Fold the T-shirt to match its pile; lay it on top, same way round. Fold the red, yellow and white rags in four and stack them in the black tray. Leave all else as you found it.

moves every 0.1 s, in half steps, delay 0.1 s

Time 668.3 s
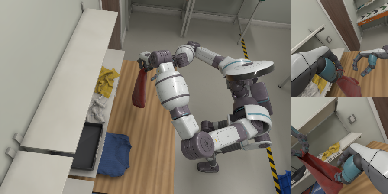C553 R529770493445536424419500559033t521531653i530584655m506585654e624807609 L520735477495600507559509420000t522448651i530429653m506432652e579724353

R505488489500512500500t500499500 L502500500500484500500
R503490488500510500500t500498500i500502500m500502500 L500500500500484500500
R503490488500510500500m500501500 L500500500500486500500
R505488487500512500500i500501500m500501500e466494478 L500500502500486502500
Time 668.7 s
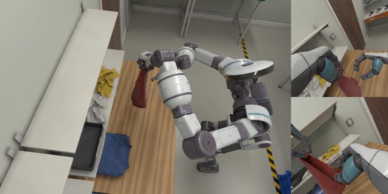C553 R530768491439535429424500565036t521530653i530587655m506587654e618808604 L520735477494600506568508427000t522448651i530429653m506432652e580722353

R505488489500512502500m500501500e468492478 L500500500500484502500e497500503
R503488488498512502500t501499500i500501500 L500498500500484500500
R502490490498510500500m500501500 L500500500500486500500
R502490490500508500500t500498500i500501500m500501500 L500500500500488500500
